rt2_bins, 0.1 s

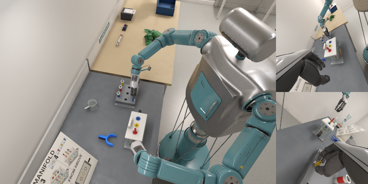R 410 -303 58, 0 0 -100, 49 87 0, 18, tips 15 30 124, 24 64 125, 6 63 125. L 534 185 211, 0 0 -100, -15 99 0, 28, tips 15 -25 125, 21 -68 125, 4 -69 125. Base. Camera 670 478 1066, -22 -59 -77, -96 27 6

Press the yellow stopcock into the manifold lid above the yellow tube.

0 128 128 126 128 128 128 231 128 128 128 128 128 128 128 128 128 128 128 128 128 128 128 180 128 128 128 128 128 128 128 128 128 128 128 128
